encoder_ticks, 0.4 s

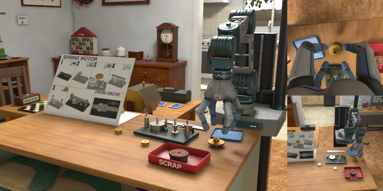R joints -17 13 10 102 1 68 51, 578 67 77, 0 -1 -100, 66 -75 0, 69, tips 0 -44 157, 44 0 158, 0 44 158, -44 0 158. Torso joints 511. Base. Camera 1602 384 423, -84 -50 -23, -51 86 -1
1858,2200,2164,3211,2057,2819,2634,69,0,-44,157,44,0,158,0,44,158,-44,0,158,511,0,0,2048

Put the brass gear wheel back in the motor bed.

1858,2202,2165,3220,2051,2807,2636,69,0,-44,157,44,0,157,0,44,158,-44,0,158,511,0,0,2048
